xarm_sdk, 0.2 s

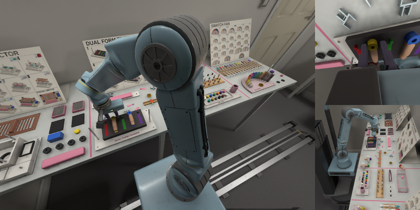R 392 238 52, 0 -1 -100, 0 -100 1, 27. Base. Camera 13 155 502, 61 -26 -75, -38 -92 0
arm.set_servo_cartesian([392.3, 238.3, 51.9, 179.5, 0.1, -0.2])
arm.set_gripper_position(321)
base.move(0.0, 0.0, 0.0)

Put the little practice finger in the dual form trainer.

arm.set_servo_cartesian([393.2, 230.9, 70.4, 179.7, 0.8, -0.2])
arm.set_gripper_position(357)
